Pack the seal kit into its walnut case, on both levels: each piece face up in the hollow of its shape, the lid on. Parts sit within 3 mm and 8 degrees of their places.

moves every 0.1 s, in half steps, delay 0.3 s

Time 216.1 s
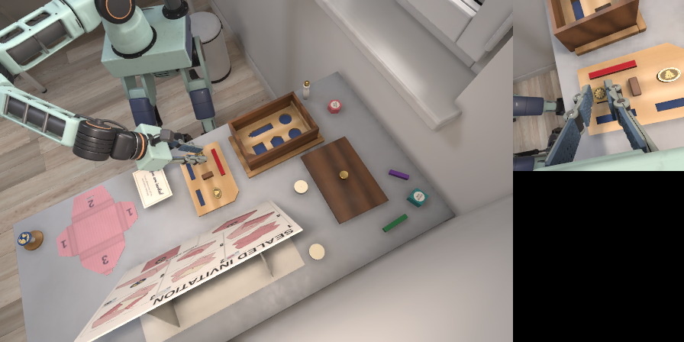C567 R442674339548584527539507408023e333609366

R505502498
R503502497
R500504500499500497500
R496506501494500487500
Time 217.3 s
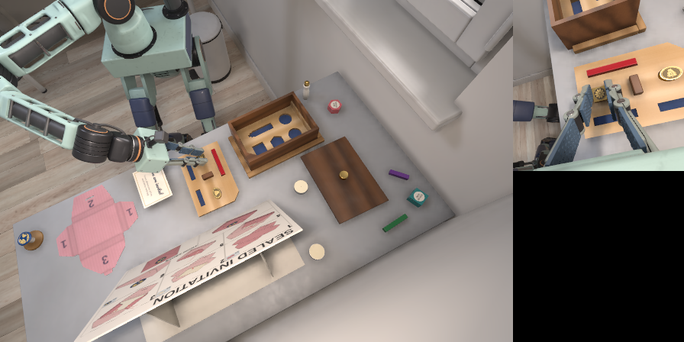C567 R441678340556579523539499408023e328616370

hold
R502496501
R506480507496496501500
R514458514490492503500
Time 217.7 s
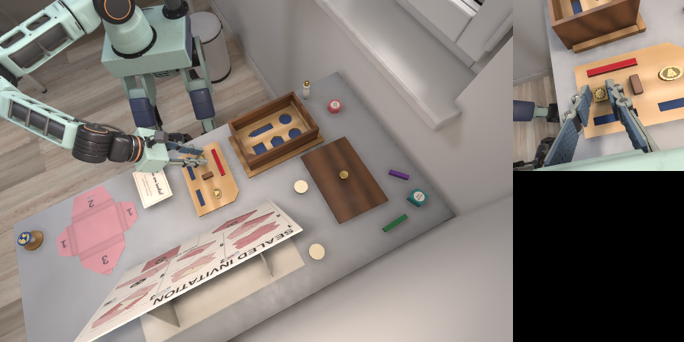C567 R441678340556579523539499408028e328616370

R522438521485488505500
R529428526483484506508e521448490
R532442529479478505500
R536464528476476506500
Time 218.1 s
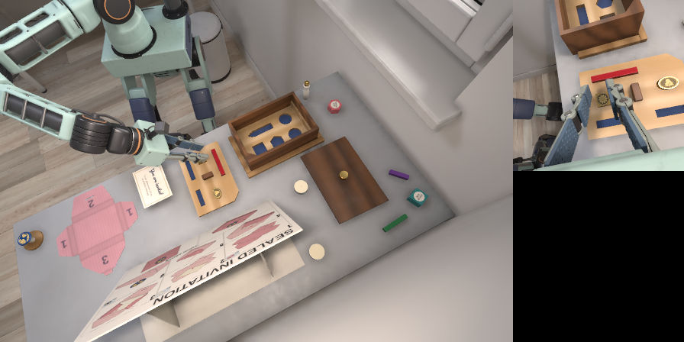C567 R443672341554581522543495410028e328613369

R539478527474476507500
R537488526474476507500
R536490528475476506500
R536492528475476506500
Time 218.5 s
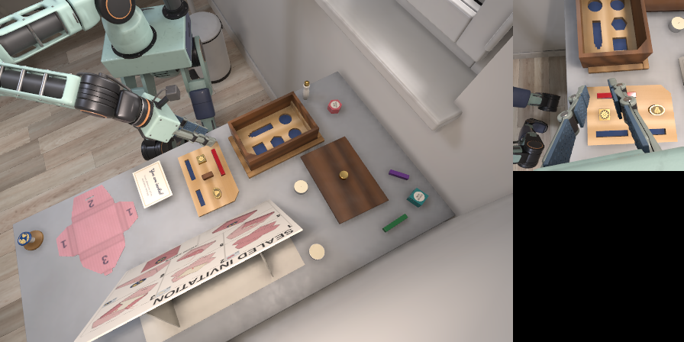C567 R451660347547587515557483420036e334601367

R537492526474476507500
R539492527474476507500
R539490527474476507500
R537490528474476507500
